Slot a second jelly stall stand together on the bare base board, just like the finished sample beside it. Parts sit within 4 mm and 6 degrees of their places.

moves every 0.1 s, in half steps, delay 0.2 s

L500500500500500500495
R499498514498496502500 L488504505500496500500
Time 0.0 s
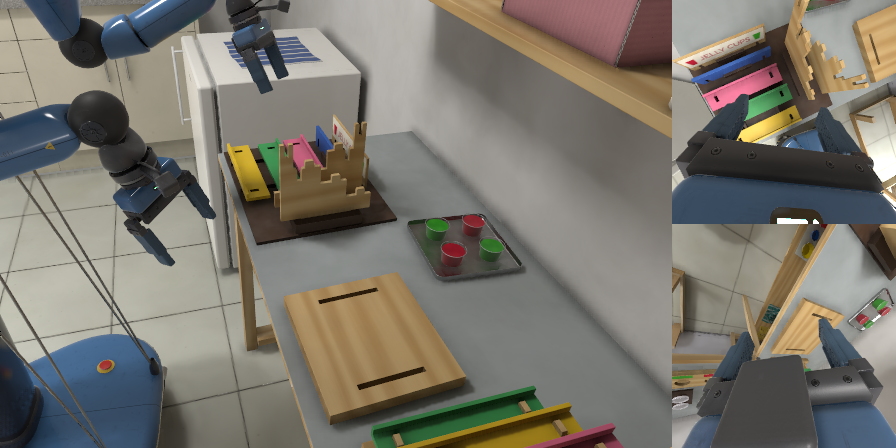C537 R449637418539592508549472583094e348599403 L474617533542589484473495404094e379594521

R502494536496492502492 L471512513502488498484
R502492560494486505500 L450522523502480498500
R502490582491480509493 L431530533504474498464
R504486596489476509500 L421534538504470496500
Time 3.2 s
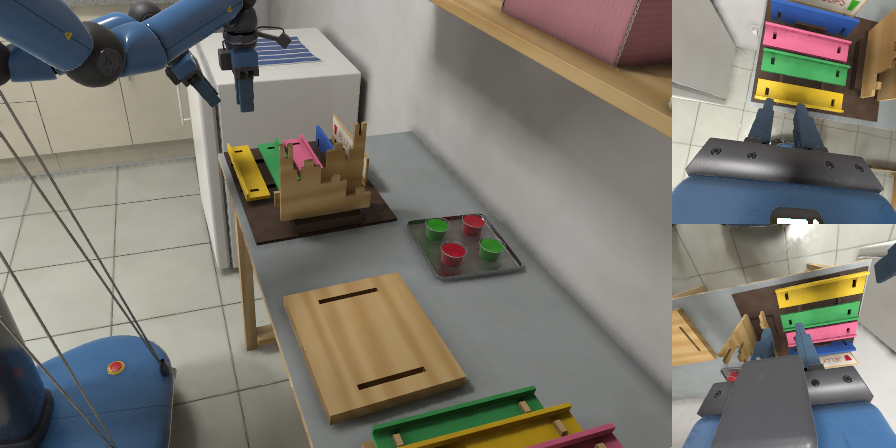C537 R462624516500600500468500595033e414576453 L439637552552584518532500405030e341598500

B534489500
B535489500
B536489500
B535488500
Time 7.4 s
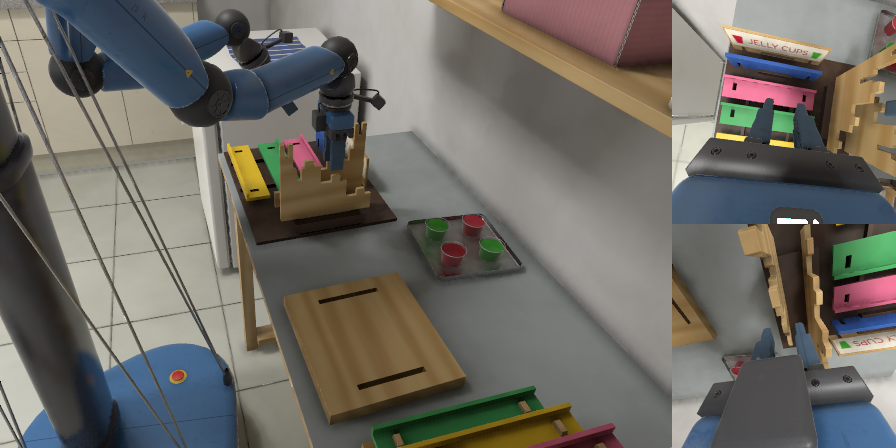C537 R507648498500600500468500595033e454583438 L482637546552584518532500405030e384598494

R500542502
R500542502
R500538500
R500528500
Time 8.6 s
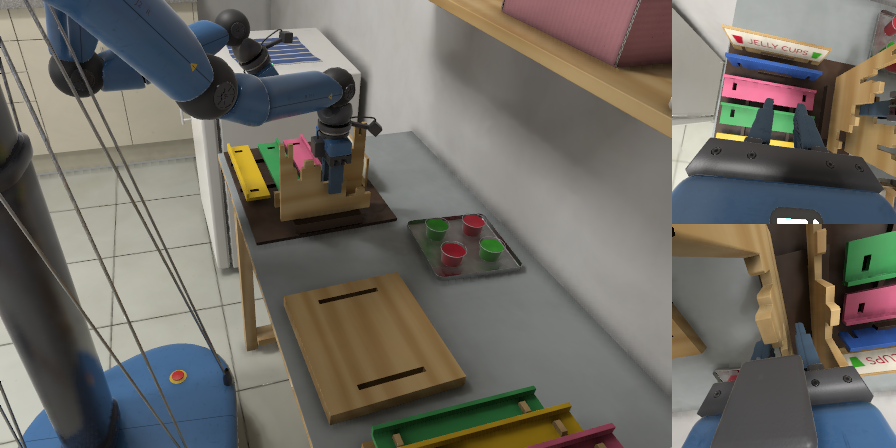C537 R507661498500600500468500595033e456581440 L482637546552584518532500405030e384598494

hold
hold
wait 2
R500486500
R500472498
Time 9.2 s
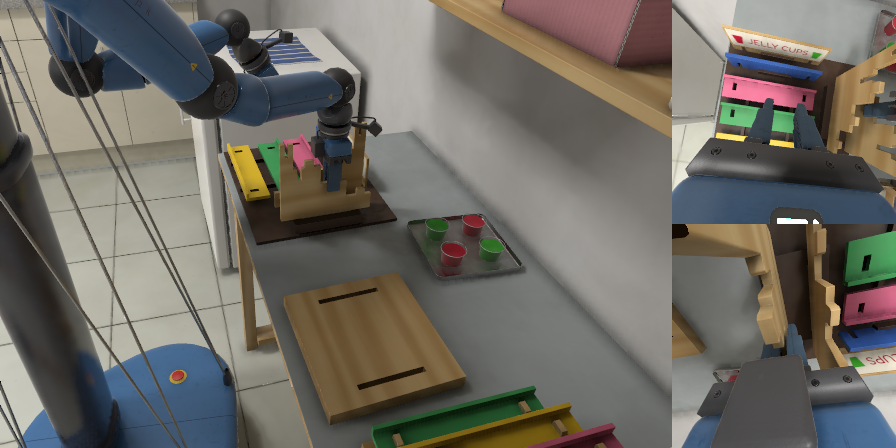C537 R507661498500600500468500595013e456581440 L482637546552584518532500405030e384598494

R501460490500508500500
R506452477500520500500
R509458455498536502500
R512472436498552502500
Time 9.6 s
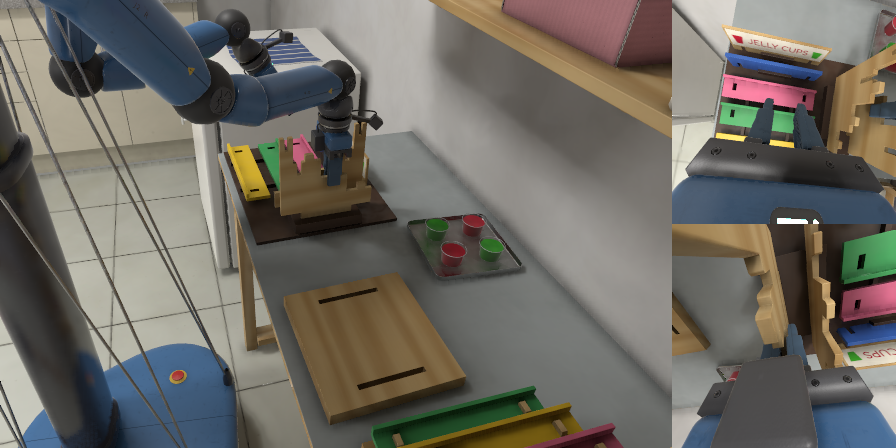C537 R507655497501600501472500596013e454584436 L482637546552584517532500405030e384598494

R512490422500562500500
R516500416500568500500
R517506414500568500500
R517506412500568500500
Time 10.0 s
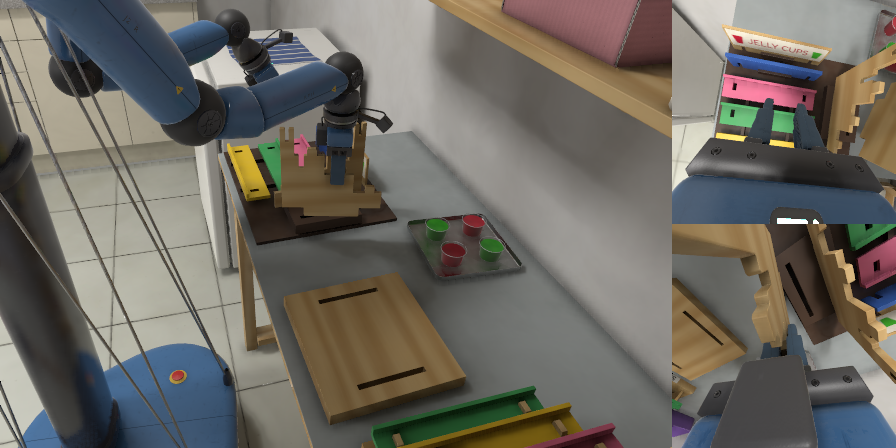C537 R511650479500600500521500598013e451590426 L482637546552584517532500405030e384598494

R515504410498568502500
R517500406498570502500
R518500402498570500500
R518500402500568500500
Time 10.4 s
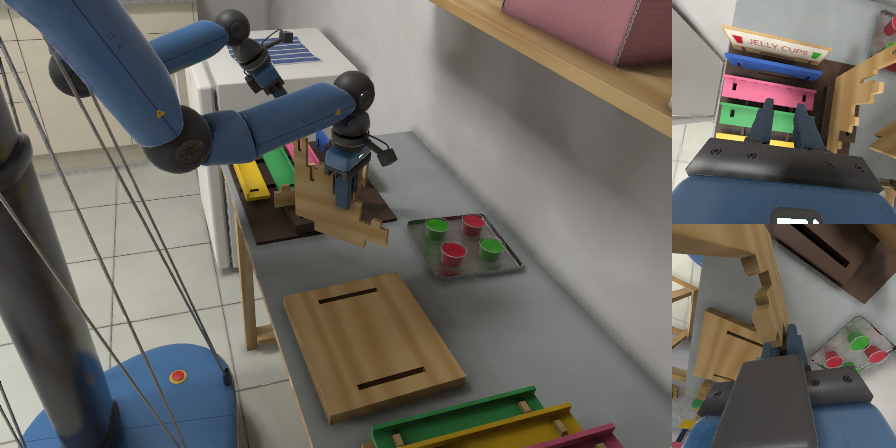C537 R515651459499600500568500573013e448594416 L482637546552584517532500405030e384598494

R520498399500568500500
R520498399498568500500
R518500402498568500500
R518502404498570500500
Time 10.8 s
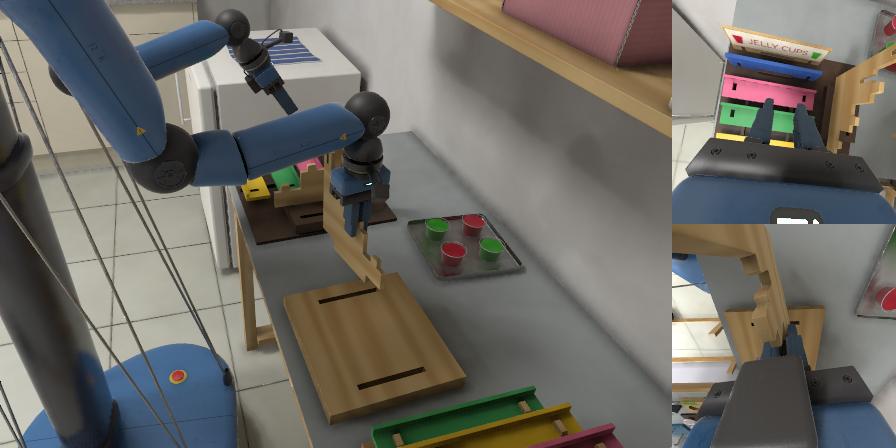C537 R519651439499600501594500534013e445596408 L482637546552584517532500405030e384598494

R519502408498570500500
R517502410500568498500
R515500414500568498500
R516498416498568500500
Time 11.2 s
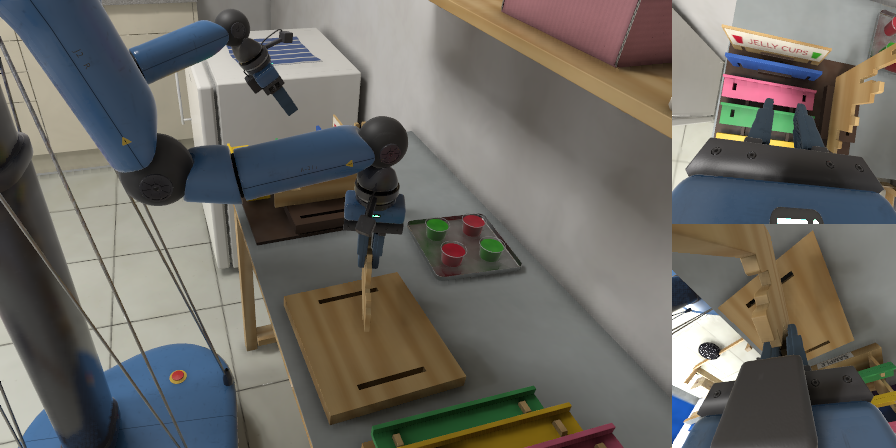C537 R523651418499600500598501481013e445596402 L482637546552584517532500405030e384598494

R516498420498568500500
R514498424500568500500
R515500428500568500500
R513506432498564500500
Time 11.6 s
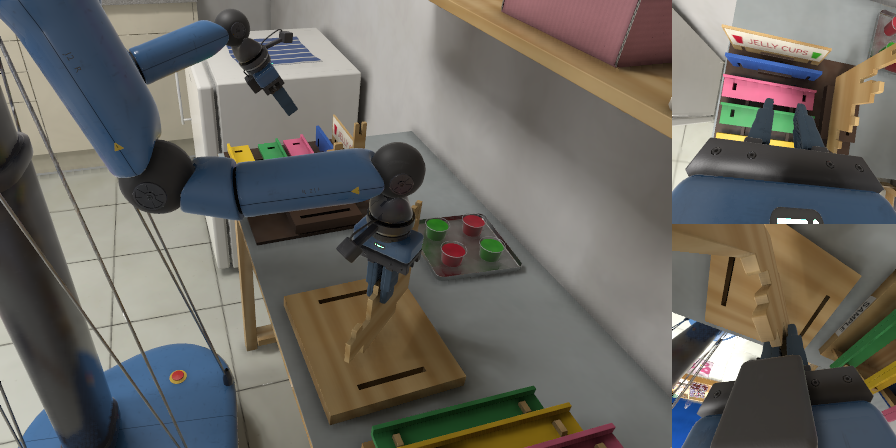C537 R527651399500600500575500434013e448596398 L482637546552584517532500405030e384598494

R511512447498552498500
R506516461500538498500
R502514480500520500500
R501510494500506500500
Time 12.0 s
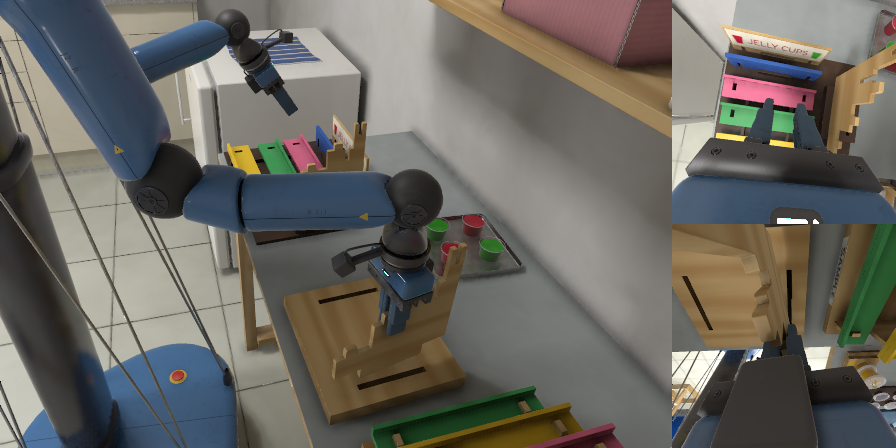C537 R530654385500600500536500407013e451595394 L482637546552584518532500405030e384598494

R500506500
hold
R500498500
hold
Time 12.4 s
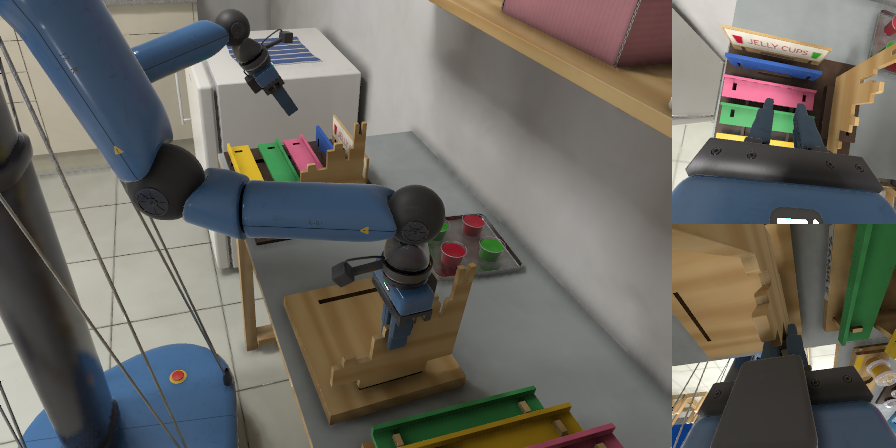C537 R530656384500600500533500406013e451595394 L482637546552584518532500405030e384598494

hold
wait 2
R500500502500502498500
R500502502502502498500
R500504502504502498500
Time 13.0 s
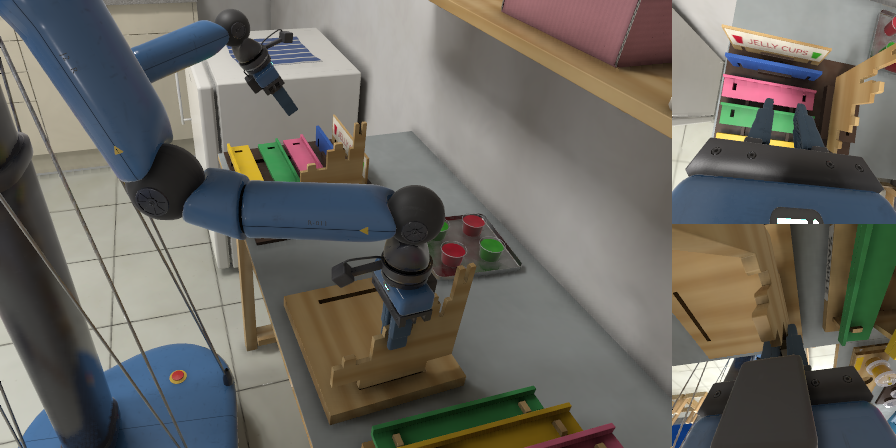C537 R530656384500600500533500405013e451595394 L482637546552584518532500405030e384598494

R500504502504504498500
R500506500504504498500
R500508500
R498508500
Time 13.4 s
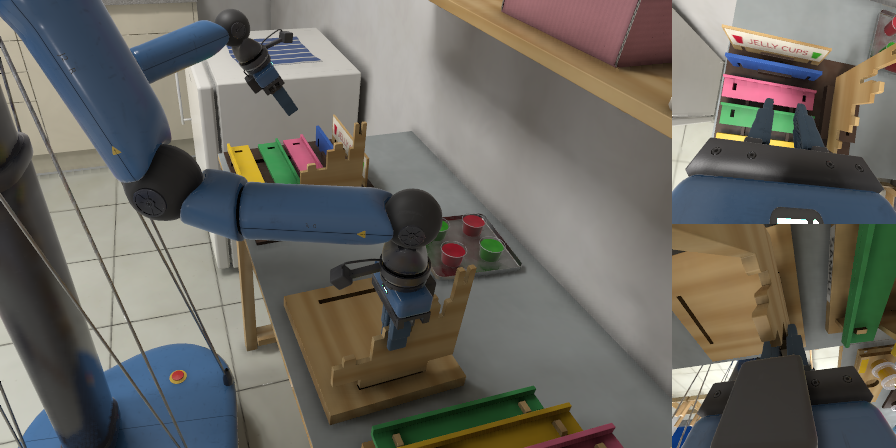C537 R530657384502600503530502405013e450595394 L482637546552584518532500405030e384598494

R498508500
R500510500
R500510500
R500510500
